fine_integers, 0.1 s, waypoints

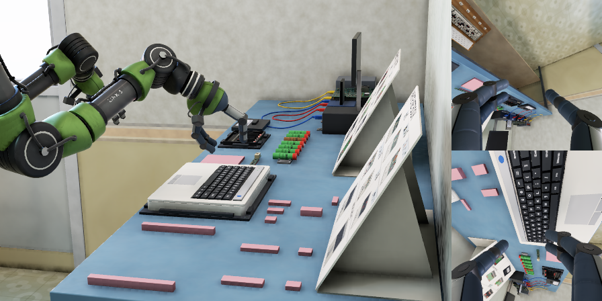R 628 42 130, 43 21 -88, -80 54 -26, 59, tips 0 -39 145, 12 37 146, -12 37 146. L 415 419 137, 49 28 -83, -40 91 8, 59, tips 0 39 146, 12 -37 147, -12 -37 147. Base. Camera 222 -1399 503, 26 93 -26, 96 -28 -3
62831,4235,12971,-13149,22959,-404,5868,0,-3853,14519,1151,3724,14648,-1151,3724,14644,41461,41914,13723,-4928,25180,2584,5903,0,3900,14551,1151,-3713,14686,-1152,-3713,14686,0,0,0

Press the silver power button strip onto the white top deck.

61019,5172,15171,-12167,21254,-491,5968,0,-3898,14520,1151,3788,14650,-1152,3788,14646,41550,41930,13611,-4981,25253,2590,5951,0,3971,14540,1151,-3747,14689,-1151,-3747,14689,2,2,-2
